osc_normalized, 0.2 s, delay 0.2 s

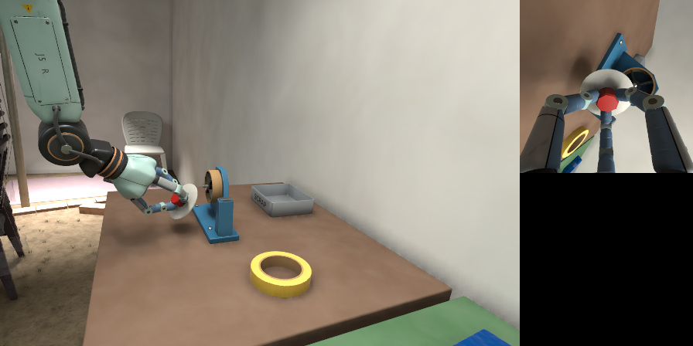R 400 229 86, 79 21 -58, 59 -1 81, 26, tips 0 -20 145, 19 11 146, -18 10 146. Base. Camera 255 -418 327, 47 85 -25, 88 -46 8

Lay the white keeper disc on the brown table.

[-0.035, -0.077, -0.025, 0.082, 0.218, -0.062, 0.85, 0.000, 0.000, 0.000, 0.000, 0.000, 0.000, 0.000, 0.000, 0.000, 0.000, 0.000, 0.000]
